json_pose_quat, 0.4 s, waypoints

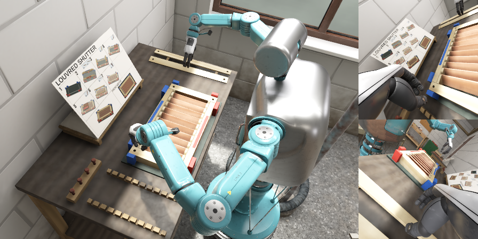R 542 -368 54, 0 0 -100, -2 100 0, 49, tips 15 14 124, 21 79 126, 4 79 125. L 491 320 173, 0 1 -100, -87 50 0, 13, tips 15 -33 124, 21 -60 125, 4 -61 125. Base. Camera 189 851 1040, 19 -62 -76, -93 -37 7
{"right": {"position": [0.542, -0.368, 0.054], "rotation": [0.002, 0.009, -1.000, 0.002], "gripper": 0.049, "thumb": [0.015, 0.014, 0.124], "index": [0.021, 0.079, 0.126], "middle": [0.004, 0.079, 0.125]}, "left": {"position": [0.491, 0.320, 0.173], "rotation": [0.002, -0.501, 0.865, 0.002], "gripper": 0.013, "thumb": [0.015, -0.033, 0.124], "index": [0.021, -0.060, 0.125], "middle": [0.004, -0.061, 0.125]}, "base": [0.000, 0.000, 0.000]}

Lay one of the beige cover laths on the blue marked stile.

{"right": {"position": [0.545, -0.442, 0.051], "rotation": [0.002, 0.005, -1.000, 0.000], "gripper": 0.050, "thumb": [0.016, 0.014, 0.124], "index": [0.021, 0.078, 0.126], "middle": [0.004, 0.078, 0.125]}, "left": {"gripper": 0.012, "thumb": [0.015, -0.034, 0.124]}}
